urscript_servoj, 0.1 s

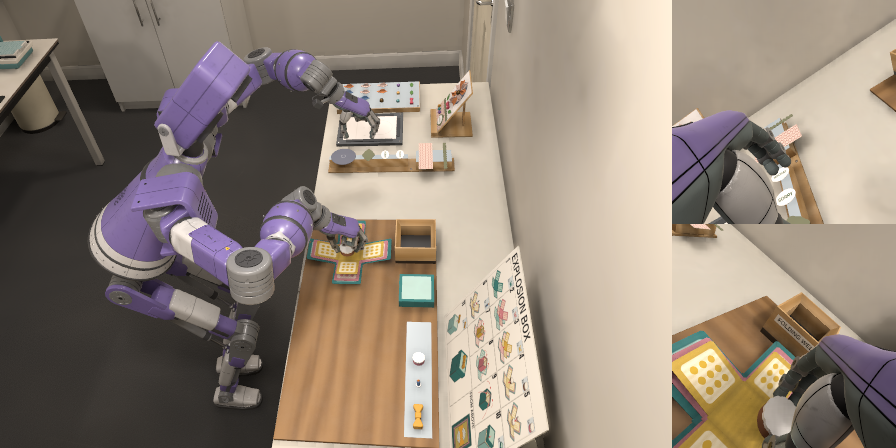R joints -49 132 73 129 50 -71 84, 490 -104 60, 0 0 -100, 99 12 0, 34, tips 15 22 124, 23 71 126, 6 71 125, -10 42 57. L joints 120 66 -71 118 67 -82 52, 532 245 172, 0 0 -100, -100 0 0, 61, tips 14 -9 125, 24 -85 126, 6 -85 125, -10 -40 66. Torso joints 326. Base. Camera 600 -1212 1269, -8 70 -71, 100 2 -10
servoj([-0.8489, 2.3062, 1.2798, 2.2491, 0.8737, -1.2339, 1.4619]) # right
rq_move(164) # right
set_thumb([0.015, 0.022, 0.124]) # right
set_index([0.023, 0.071, 0.126]) # right
set_middle([0.006, 0.071, 0.125]) # right
set_ring([-0.010, 0.042, 0.057]) # right
servoj([2.0982, 1.1440, -1.2451, 2.0657, 1.1730, -1.4244, 0.9035]) # left
rq_move(94) # left
set_thumb([0.014, -0.009, 0.125]) # left
set_index([0.024, -0.085, 0.126]) # left
set_middle([0.006, -0.085, 0.125]) # left
set_ring([-0.010, -0.040, 0.066]) # left
set_torso([0.326])
set_base([0.000, 0.000, 0.0000])

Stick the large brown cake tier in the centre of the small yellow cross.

servoj([-0.8494, 2.3019, 1.2792, 2.2490, 0.8732, -1.2302, 1.4593]) # right
rq_move(203) # right
set_thumb([0.015, 0.029, 0.123]) # right
set_index([0.023, 0.067, 0.125]) # right
set_middle([0.006, 0.068, 0.124]) # right
set_ring([-0.010, 0.043, 0.057]) # right
servoj([2.0992, 1.1400, -1.2457, 2.0656, 1.1714, -1.4274, 0.9060]) # left
set_thumb([0.015, -0.009, 0.125]) # left
set_index([0.024, -0.085, 0.125]) # left
set_middle([0.006, -0.084, 0.125]) # left
set_base([0.004, 0.017, -0.0028])
